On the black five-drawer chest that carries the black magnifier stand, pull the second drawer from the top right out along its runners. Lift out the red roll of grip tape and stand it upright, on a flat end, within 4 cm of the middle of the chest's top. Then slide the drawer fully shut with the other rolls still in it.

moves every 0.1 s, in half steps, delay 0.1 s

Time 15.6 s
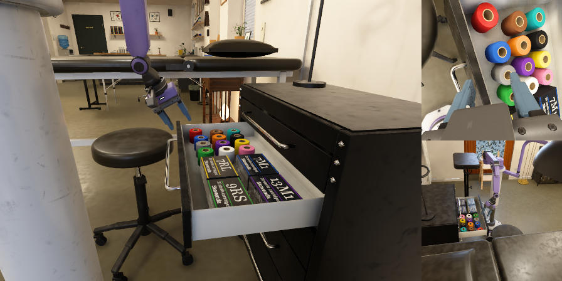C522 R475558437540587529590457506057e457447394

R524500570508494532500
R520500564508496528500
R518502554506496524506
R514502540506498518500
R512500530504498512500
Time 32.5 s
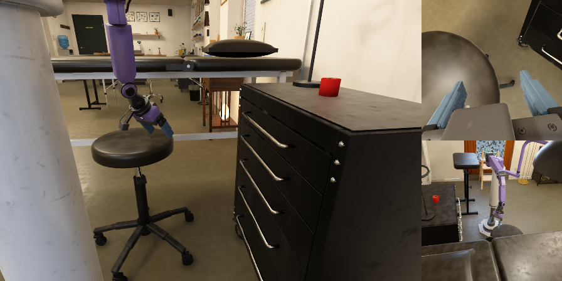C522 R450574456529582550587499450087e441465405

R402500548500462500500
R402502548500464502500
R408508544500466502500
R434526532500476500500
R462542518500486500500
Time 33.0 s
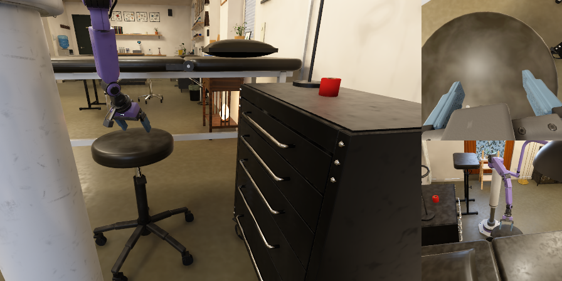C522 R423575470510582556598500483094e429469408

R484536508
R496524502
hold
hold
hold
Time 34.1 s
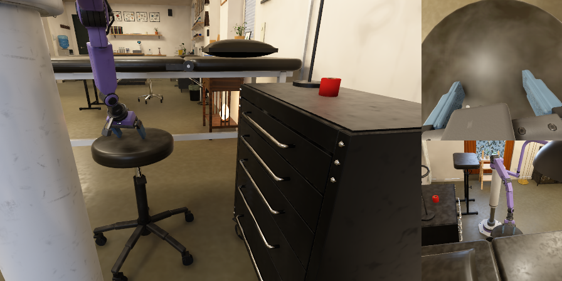C522 R418584472507582557599500489094e427479408

R516514498
R532514498
R552516496
R560516494
R564518490
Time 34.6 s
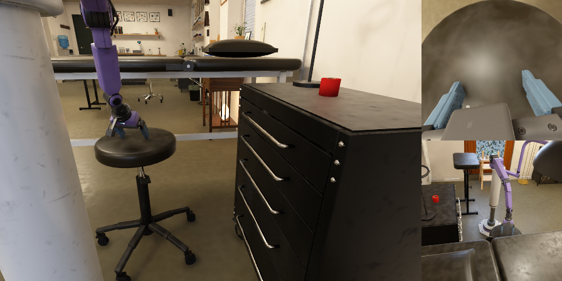C522 R422584473506581558599500490093e431479408

R562518488
R564518488
R566520488
R564520488
R560520488
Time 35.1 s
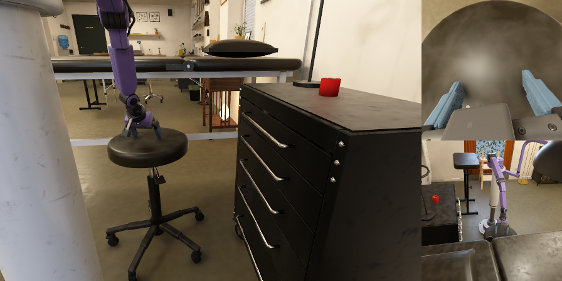C522 R436584472506581558600500490093e442480406

R548520490
R538520490
hold
R516520490
hold
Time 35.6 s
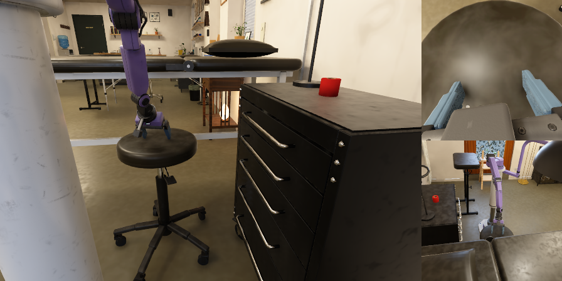C522 R444584472506581558600500490093e448480404

hold
hold
R504492494498502500500
R508478490
R504452490
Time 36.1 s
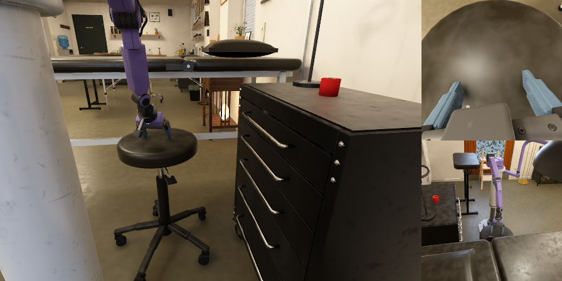C522 R445583471506582557599500490094e449479404

R506434482
R504428480
R504434476498500500500
R502452480
R502468488
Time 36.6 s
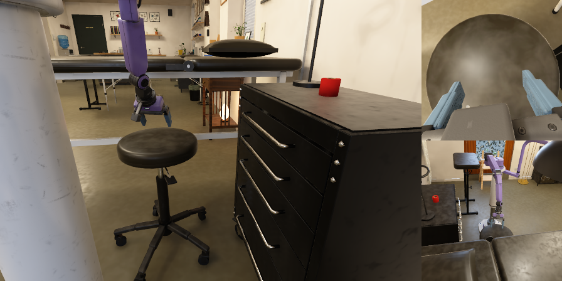C522 R446567466506582557599500489094e450461402

R502484494
hold
hold
hold
hold
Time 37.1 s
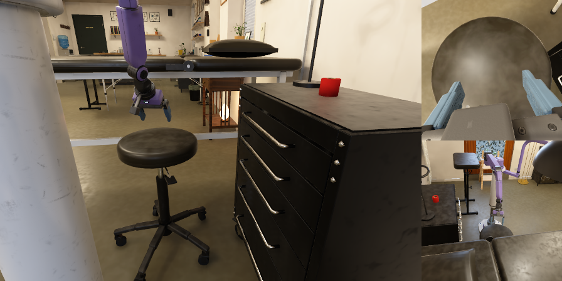C522 R447562464506582557599500489094e451456401

hold
hold
hold
hold
hold
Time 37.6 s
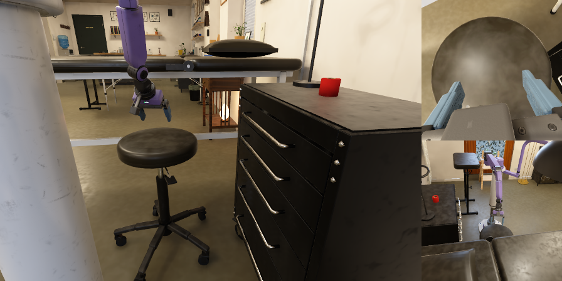C522 R447562464506582557599500489094e451456401

done
